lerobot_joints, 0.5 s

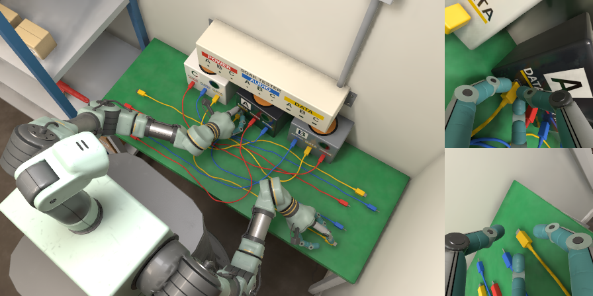R joints 9 9 -19 88 1 -127 -40, 412 -373 44, 8 -81 -58, -6 57 -82, 44, tips 0 -30 147, 26 15 147, -26 15 146. L joints 33 22 -75 87 -2 -69 -76, 578 85 57, 85 -4 -53, 53 -1 85, 10, tips 0 5 144, 20 -8 146, -11 -7 147. Torso joints 485. Base. Camera 60 -323 1372, 27 26 -93, 63 -77 -3
{"right_j1.pos": 8.5, "right_j2.pos": 8.6, "right_j3.pos": -18.5, "right_j4.pos": 87.8, "right_j5.pos": 1.3, "right_j6.pos": -127.3, "right_j7.pos": -40.5, "right_grip.pos": 31, "right_thumb_x.pos": 0.0, "right_thumb_y.pos": -29.9, "right_thumb_z.pos": 146.8, "right_index_x.pos": 26.1, "right_index_y.pos": 14.9, "right_index_z.pos": 146.7, "right_middle_x.pos": -26.3, "right_middle_y.pos": 14.8, "right_middle_z.pos": 146.3, "left_j1.pos": 33.3, "left_j2.pos": 21.9, "left_j3.pos": -75.1, "left_j4.pos": 87.1, "left_j5.pos": -2.1, "left_j6.pos": -69.3, "left_j7.pos": -75.6, "left_grip.pos": 7, "left_thumb_x.pos": 0.0, "left_thumb_y.pos": 5.0, "left_thumb_z.pos": 143.6, "left_index_x.pos": 19.8, "left_index_y.pos": -8.0, "left_index_z.pos": 145.9, "left_middle_x.pos": -11.3, "left_middle_y.pos": -6.5, "left_middle_z.pos": 146.9, "t1.pos": 485.1, "forward.pos": 0.0, "left.pos": 0.0, "turn_left.pos": 0.0}

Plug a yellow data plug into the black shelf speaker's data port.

{"right_j1.pos": 8.5, "right_j2.pos": 8.6, "right_j3.pos": -18.5, "right_j4.pos": 87.9, "right_j5.pos": 1.3, "right_j6.pos": -127.3, "right_j7.pos": -40.5, "right_grip.pos": 31, "right_thumb_x.pos": 0.0, "right_thumb_y.pos": -29.5, "right_thumb_z.pos": 146.8, "right_index_x.pos": 26.7, "right_index_y.pos": 14.8, "right_index_z.pos": 146.7, "right_middle_x.pos": -26.4, "right_middle_y.pos": 15.0, "right_middle_z.pos": 146.2, "left_j1.pos": 26.9, "left_j2.pos": 20.5, "left_j3.pos": -75.8, "left_j4.pos": 82.5, "left_j5.pos": -25.1, "left_j6.pos": -69.2, "left_j7.pos": -62.2, "left_grip.pos": 18, "left_thumb_x.pos": 0.0, "left_thumb_y.pos": 18.6, "left_thumb_z.pos": 146.3, "left_index_x.pos": 20.0, "left_index_y.pos": -11.1, "left_index_z.pos": 146.3, "left_middle_x.pos": -18.0, "left_middle_y.pos": -10.4, "left_middle_z.pos": 146.2, "t1.pos": 485.1, "forward.pos": -0.1, "left.pos": 0.0, "turn_left.pos": 0.0}
